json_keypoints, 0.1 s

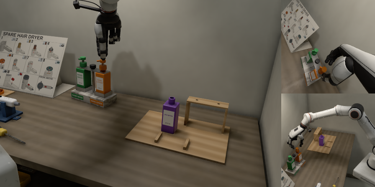R 711 314 1054, 0 0 -100, 59 81 0, 46, tips 21 33 176, 34 100 178, 9 100 178, -14 57 94, -30 55 85. Base. Camera 61 -552 1306, 67 65 -37, 71 -71 4
{"arm": {"points": [711.2, 314.6, 1173.6, 691.5, 287.7, 1053.7, 730.3, 341.1, 1053.5], "thumb": [21.4, 32.7, 176.5], "index": [33.5, 99.6, 177.9], "middle": [8.9, 100.3, 177.9], "ring": [-13.7, 57.2, 93.9], "little": [-30.5, 55.4, 85.0]}, "base": [0.0, 0.0, 0.000]}

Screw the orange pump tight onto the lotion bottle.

{"arm": {"points": [710.1, 314.4, 1171.2, 690.1, 287.9, 1051.2, 729.2, 341.2, 1051.1], "thumb": [21.4, 32.4, 176.5], "index": [33.5, 99.5, 177.9], "middle": [8.9, 100.4, 178.0], "little": [-30.2, 55.4, 85.1]}, "base": [-0.1, 0.2, 0.000]}
